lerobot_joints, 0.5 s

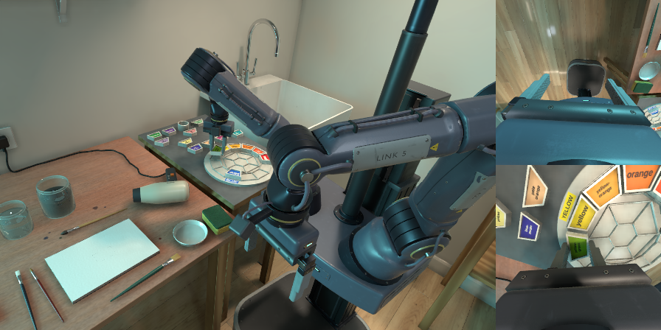R joints 22 43 -89 114 61 58 5, 90 -554 56, 0 1 -100, -64 77 0, 38. L joints -26 18 -3 92 -18 78 27, 427 126 279, 0 0 -100, 0 -100 0, 110. Torso joints 457. Base. Camera 715 363 720, -55 -63 -55, -79 60 10
{"right_j1.pos": 22.4, "right_j2.pos": 43.5, "right_j3.pos": -89.3, "right_j4.pos": 113.8, "right_j5.pos": 60.7, "right_j6.pos": 57.7, "right_j7.pos": 5.3, "right_grip.pos": 34, "left_j1.pos": -25.9, "left_j2.pos": 18.2, "left_j3.pos": -3.4, "left_j4.pos": 92.0, "left_j5.pos": -17.8, "left_j6.pos": 78.3, "left_j7.pos": 27.5, "left_grip.pos": 100, "t1.pos": 456.8, "forward.pos": 0.0, "left.pos": 0.0, "turn_left.pos": 0.0}

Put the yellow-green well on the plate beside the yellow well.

{"right_j1.pos": 25.8, "right_j2.pos": 44.6, "right_j3.pos": -84.6, "right_j4.pos": 114.2, "right_j5.pos": 64.3, "right_j6.pos": 54.8, "right_j7.pos": 3.4, "right_grip.pos": 48, "left_j1.pos": -25.9, "left_j2.pos": 18.2, "left_j3.pos": -3.4, "left_j4.pos": 92.0, "left_j5.pos": -17.8, "left_j6.pos": 78.3, "left_j7.pos": 27.5, "left_grip.pos": 100, "t1.pos": 456.8, "forward.pos": 0.0, "left.pos": 0.0, "turn_left.pos": 0.0}
